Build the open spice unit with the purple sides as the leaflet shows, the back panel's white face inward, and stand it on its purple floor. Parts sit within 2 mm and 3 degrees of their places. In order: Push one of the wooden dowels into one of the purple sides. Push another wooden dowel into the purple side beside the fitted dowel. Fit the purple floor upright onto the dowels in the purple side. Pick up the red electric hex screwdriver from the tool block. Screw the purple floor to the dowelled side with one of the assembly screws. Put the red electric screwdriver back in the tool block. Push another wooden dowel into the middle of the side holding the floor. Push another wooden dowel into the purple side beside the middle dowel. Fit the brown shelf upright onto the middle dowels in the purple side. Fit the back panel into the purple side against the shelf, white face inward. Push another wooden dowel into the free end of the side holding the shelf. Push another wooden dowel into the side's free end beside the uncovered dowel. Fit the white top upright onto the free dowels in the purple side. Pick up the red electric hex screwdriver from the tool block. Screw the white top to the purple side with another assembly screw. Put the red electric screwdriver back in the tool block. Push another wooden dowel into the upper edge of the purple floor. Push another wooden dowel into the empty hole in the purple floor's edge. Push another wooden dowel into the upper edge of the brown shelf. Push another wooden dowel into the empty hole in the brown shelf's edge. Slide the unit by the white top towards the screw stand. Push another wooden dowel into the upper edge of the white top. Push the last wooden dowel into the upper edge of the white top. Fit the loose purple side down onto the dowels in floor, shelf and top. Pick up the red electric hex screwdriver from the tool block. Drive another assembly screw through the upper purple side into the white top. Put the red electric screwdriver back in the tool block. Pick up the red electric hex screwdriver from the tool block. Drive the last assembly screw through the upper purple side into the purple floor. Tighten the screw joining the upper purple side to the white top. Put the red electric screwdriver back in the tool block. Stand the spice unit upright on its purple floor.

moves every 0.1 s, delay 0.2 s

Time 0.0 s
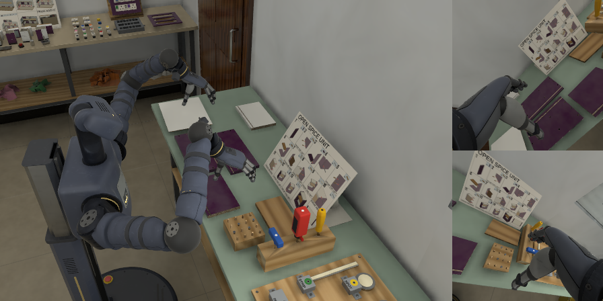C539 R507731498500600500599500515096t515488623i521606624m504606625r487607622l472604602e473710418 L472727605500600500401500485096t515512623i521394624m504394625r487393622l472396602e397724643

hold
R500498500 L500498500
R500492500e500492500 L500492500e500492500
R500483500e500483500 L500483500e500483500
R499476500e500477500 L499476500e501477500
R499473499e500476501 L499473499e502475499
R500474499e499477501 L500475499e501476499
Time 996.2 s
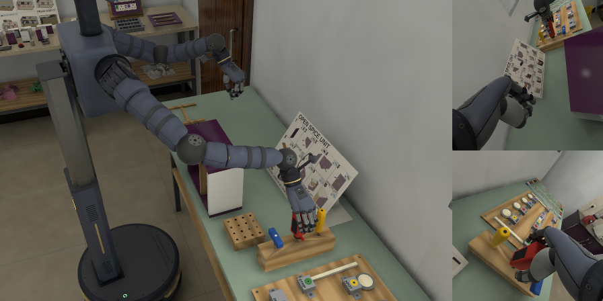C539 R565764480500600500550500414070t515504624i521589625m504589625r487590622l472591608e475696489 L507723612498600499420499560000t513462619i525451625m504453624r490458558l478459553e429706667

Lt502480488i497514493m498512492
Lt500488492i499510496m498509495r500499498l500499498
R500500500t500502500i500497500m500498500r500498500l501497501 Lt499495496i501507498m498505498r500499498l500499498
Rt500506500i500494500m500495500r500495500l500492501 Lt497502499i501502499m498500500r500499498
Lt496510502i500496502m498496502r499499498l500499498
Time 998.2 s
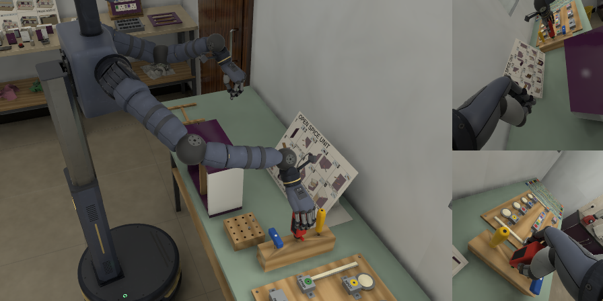C539 R565764480500600500550500414037t516520624i521572625m504572625r487572622l472570609e474696488 L507723612498600499420499560000t515456617i525452625m504455623r490457554l478457549e429706667

R499485500 Lt502480493i496511496m500510494r500502505l501502504
R500472500i500469489 Lt506462481i494518490m498519487r500501502
R500461501l500499500 Lt507460476i493520488m499520486r500500499l501500500
R499455500 Lt505471482i495515491m500516489r500499497l500499498
R499455501 Lt503478487i498513494m498513492
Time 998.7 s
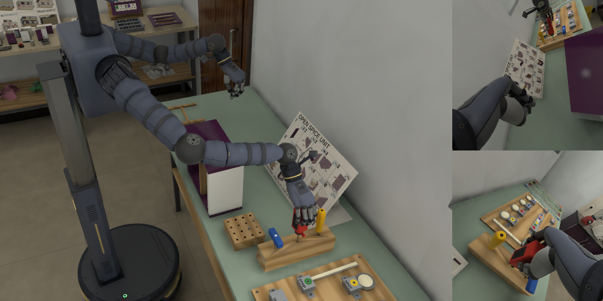C539 R565756480500600500550500414035t517522624i523572625m504572625r488572621l473568609e474693486 L507723612498600499420498560000t514455617i522455624m505454623r490458559l478459553e429706667

R496460503500494500500 Lt501486491i499508496m498509494r500499498l500499498
R491466507500487500500 Lt500493495i501505498m498505497r499499498l500499498
R487470508500483501500 Lt498500498i503502500m497501500r499499498
R486470509500481501500 Lt497508501i501495502m498497502r500499498l500499498
R486469509501481500500 Lt498512503i501493502m501495503r500499499l500500499
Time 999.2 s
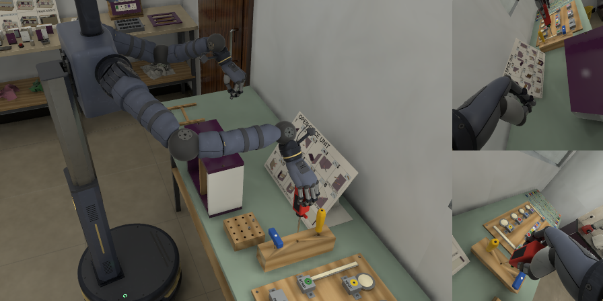C539 R563736482500600500561499421035t517522624i524572625m505572625r488572621l473568609e470684479 L507723612498600499420499560000t515456617i525454624m505454623r490457555l478458550e429706667

R487469509501482500500 Lt498510503i501495502r500501502l501501502
R487469509500482500500 Lt500494499i498504499m500504498r500502504l501502504
R488469510500481500500 Lt504471487i495515493m499515490r500502504l501502504
R487470509500481500500 Lt508458475i492524487m498522484r500500502l501501502
R487470509500482500500 Lt506466478i493516490m498519486r500499499l500499499
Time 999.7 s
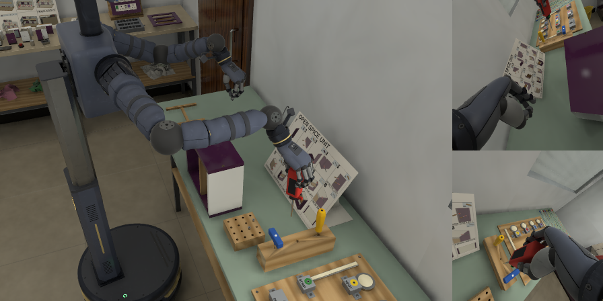C539 R557722486500600500582500443035t517522624i524572625m505572625r488572621l473568609e461671470 L507723612498600499420499560000t513465620i526449626m505451625r490458556l478458551e429706667

R487470509501482500500 Lt504474484i496509495m497515490r500499497l500499498
R487471509501481500500t503550475 Lt502481488i498507496m497511493
R487476509500481500500e484486494 Lt501488493i501505498m498507496r500499498l500499498
R487482509500482500500 Lt500496497i502501500m497504499r500499498l500499498
R488489509500482500500 Lt498504500i501495502m498500501r500499498
